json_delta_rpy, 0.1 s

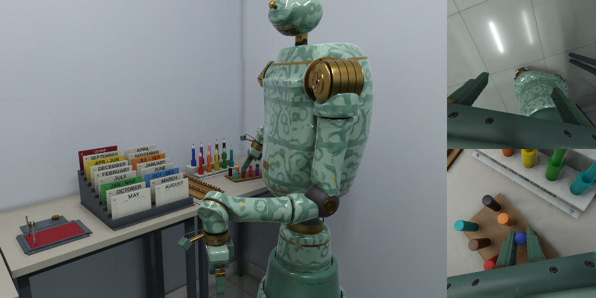R 80 -576 835, 49 -11 -87, -22 -97 0, 17. L 355 247 775, 0 0 -100, 0 -100 0, 110. Base. Camera 474 1032 1321, -17 -96 -23, -98 18 -1

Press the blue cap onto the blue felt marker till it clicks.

{"right": {"position": {"x": 0.1, "y": 0.0, "z": 9.0}, "grip": 0.00}}
